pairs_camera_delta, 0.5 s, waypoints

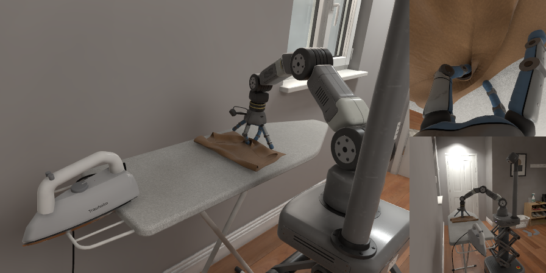R 182 14 1265, -8 90 42, 73 -23 64, 33, tips 0 -24 123, 94 0 110, 0 22 123, -93 0 112. Camera 1361, 4 -93 -36

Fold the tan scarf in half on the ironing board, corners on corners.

position x=+4 y=-1 z=+4 grip=+6 thumb thumb_x=+0 thumb_y=-2 thumb_z=+0 index index_x=+2 index_y=+0 index_z=-2 middle middle_x=+0 middle_y=+4 middle_z=+0 ring ring_x=-3 ring_y=+0 ring_z=-3
